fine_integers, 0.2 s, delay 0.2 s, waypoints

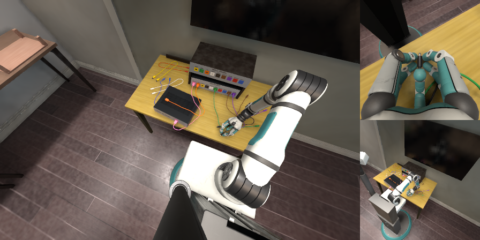R 392 13 776, -61 39 -69, 79 20 -58, 23, tips 0 -22 147, 21 -7 146, 9 13 147, 12 -17 93, -15 -5 146. Base. Camera -2 209 1637, 39 16 -91, 37 -93 0
39202,1337,77648,-15983,-17110,1847,2318,0,-2231,14688,2098,-663,14647,904,1267,14655,1218,-1697,9308,-1496,-478,14643,0,0,0

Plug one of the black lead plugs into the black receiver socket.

39169,1329,77258,-16035,-17120,1837,530,0,-2219,14684,2106,-659,14643,-88,-17,13781,1204,-1667,9361,-84,42,13840,0,-39,-1
